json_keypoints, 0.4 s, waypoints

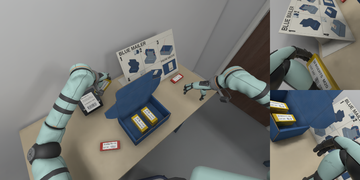R 502 -255 153, 0 0 -100, 68 73 0, 68, tips 13 -1 105, 18 79 106, 3 79 105. L 628 188 182, 10 13 -99, -81 59 0, 81, tips 13 16 100, 18 -92 102, 4 -92 104. Base. Camera 196 101 695, 59 -11 -80, -19 -98 -1
{"right": {"points": [502.6, -255.5, 272.6, 472.5, -287.3, 152.6, 532.1, -222.9, 152.6], "thumb": [12.5, -1.0, 104.6], "index": [18.0, 79.3, 105.6], "middle": [3.2, 79.3, 105.0]}, "left": {"points": [616.1, 172.3, 300.1, 587.2, 217.4, 181.5, 668.4, 157.9, 181.8], "thumb": [12.6, 16.3, 100.5], "index": [17.7, -92.3, 102.4], "middle": [3.5, -91.7, 104.5]}, "base": [0.0, 0.0, 0.000]}

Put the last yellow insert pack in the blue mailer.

{"right": {"points": [502.2, -255.2, 272.9, 472.0, -287.1, 152.9, 531.7, -222.6, 152.9], "index": [18.0, 79.0, 105.4], "middle": [3.2, 79.5, 105.0]}, "left": {"points": [521.4, 199.0, 365.4, 488.7, 242.0, 247.0, 573.6, 188.1, 246.7], "thumb": [11.0, 3.3, 103.9], "index": [17.8, -80.6, 105.5], "middle": [3.7, -82.4, 105.9]}, "base": [0.0, 0.1, 0.000]}
